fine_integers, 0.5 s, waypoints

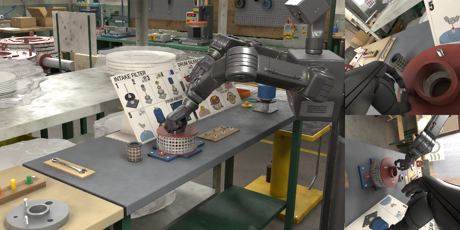R 491 -125 232, 53 -8 -84, 15 99 0, 72, tips 13 -3 104, 18 82 105, 4 81 105, -11 82 102, -23 82 89. L 556 143 87, 0 0 -100, -94 -34 0, 3, tips 14 -28 90, 17 -49 92, 5 -38 53, -8 -36 48, -19 -35 43. Base. Camera 388 1690 614, 11 -95 -28, -99 -12 1
49064,-12540,23186,1998,25634,-588,7247,1277,-338,10425,1764,8214,10486,378,8122,10540,-1051,8184,10211,-2343,8218,8885,55586,14295,8698,25730,-18018,32,314,1379,-2756,9021,1665,-4861,9164,535,-3800,5290,-816,-3571,4760,-1858,-3536,4274,0,0,0

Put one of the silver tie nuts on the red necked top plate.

49104,-12504,23171,1999,25637,-597,7217,1258,-393,10421,1763,8221,10432,375,8178,10506,-1043,8133,10200,-2339,8243,8901,55762,14326,8510,17443,-26125,-32,44,1491,-3538,8711,1744,-3998,8702,537,-3803,5280,-820,-3577,4803,-1838,-3542,4262,-5,-12,2
